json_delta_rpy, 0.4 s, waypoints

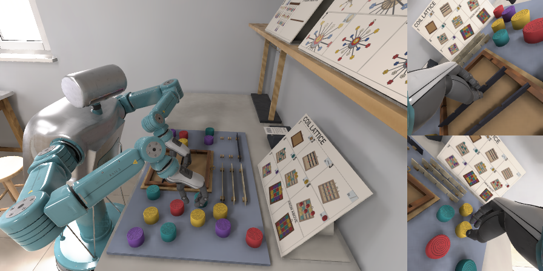R 613 -294 100, 0 0 -100, 100 3 0, 16, tips 15 32 125, 21 62 125, 4 63 125. L 531 -67 37, -2 -2 -100, -100 2 2, 0, tips 15 -39 124, 21 -53 125, 4 -52 124. Base. Camera 690 -771 616, -8 86 -51, 100 10 1

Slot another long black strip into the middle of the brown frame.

{"right": {"position": {"x": 0.0, "y": -0.3, "z": -0.1}, "rotation": {"roll": -0.1, "pitch": 0.3, "yaw": -0.1}, "grip": 0.17, "thumb": {"thumb_x": 0.0, "thumb_y": -0.1, "thumb_z": 0.0}, "index": {"index_x": 0.0, "index_y": 0.2, "index_z": 0.1}, "middle": {"middle_x": 0.0, "middle_y": 0.2, "middle_z": 0.1}}, "left": {"position": {"x": 0.0, "y": 0.0, "z": -0.9}, "rotation": {"roll": -0.4, "pitch": -0.1, "yaw": -0.5}, "grip": 0.04, "thumb": {"thumb_x": -0.1, "thumb_y": 3.2, "thumb_z": 0.3}, "index": {"index_x": 0.1, "index_y": -2.9, "index_z": 0.5}, "middle": {"middle_x": 0.0, "middle_y": -3.2, "middle_z": 0.2}}, "base": {"forward": 0.0, "left": 0.6, "turn_left": 0.0}}
